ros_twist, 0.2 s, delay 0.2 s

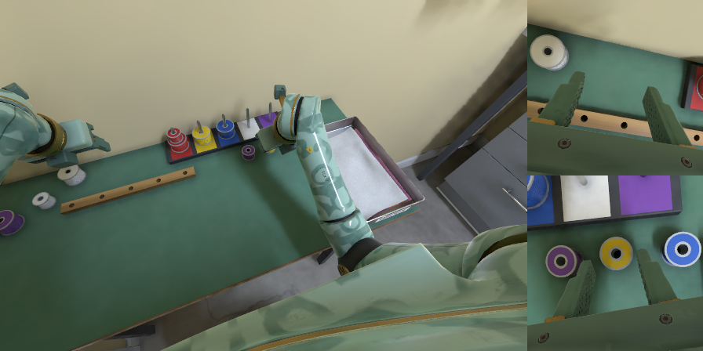R 525 -186 41, 49 6 -87, 13 -99 0, 45. L 584 228 119, 50 -1 -87, 0 -100 1, 63. Base. Head -20 57. Camera 145 -24 524, 51 -19 -84, -35 -94 0

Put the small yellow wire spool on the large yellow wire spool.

right_twist: {linear: {x: 0.022, y: -0.001, z: -0.032}, angular: {x: 0.00, y: 0.00, z: 0.00}}
right_gripper: {position: 0.045}
left_twist: {linear: {x: 0.000, y: 0.000, z: 0.000}, angular: {x: 0.00, y: 0.00, z: 0.00}}
left_gripper: {position: 0.063}
cmd_vel: {linear: {x: 0.000, y: 0.000}, angular: {z: 0.00}}
head: {pan: 0.00, tilt: 0.00}
